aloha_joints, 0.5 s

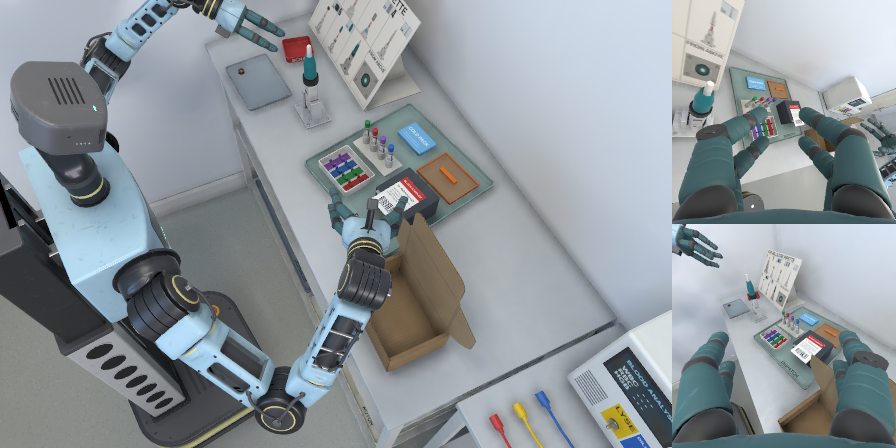R joints 25 47 18 118 96 -85 74, 477 -251 330, 55 74 -39, 78 -62 -6, 112, tips 19 -66 131, 19 66 131, -19 66 131, -19 -66 131. L joints 51 62 -17 111 -87 69 -51, 540 224 350, 63 -62 -47, -24 -73 64, 32, tips 19 23 131, 19 -25 132, -19 -25 132, -19 25 132. Torso joints 637. Base. Camera 139 -682 1174, 27 43 -86, 85 -53 0
[0.888, 1.076, -0.294, 1.937, -1.517, 1.207, -0.886, 0.28, 0.019, 0.023, 0.131, 0.019, -0.025, 0.132, -0.019, -0.025, 0.132, -0.019, 0.025, 0.132, 0.444, 0.818, 0.307, 2.061, 1.676, -1.482, 1.295, 1.00, 0.019, -0.066, 0.131, 0.019, 0.066, 0.131, -0.019, 0.066, 0.131, -0.019, -0.066, 0.131, 0.637, 0.000, 0.000, 0.000]

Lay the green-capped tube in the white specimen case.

[1.095, 0.839, -0.569, 1.723, -1.730, 1.238, -0.116, 0.22, 0.019, 0.020, 0.131, 0.019, -0.021, 0.131, -0.019, -0.021, 0.131, -0.019, 0.021, 0.131, 0.447, 0.819, 0.308, 2.060, 1.678, -1.483, 1.296, 1.00, 0.019, -0.066, 0.131, 0.019, 0.066, 0.131, -0.019, 0.066, 0.131, -0.019, -0.066, 0.131, 0.636, 0.000, 0.000, 0.000]
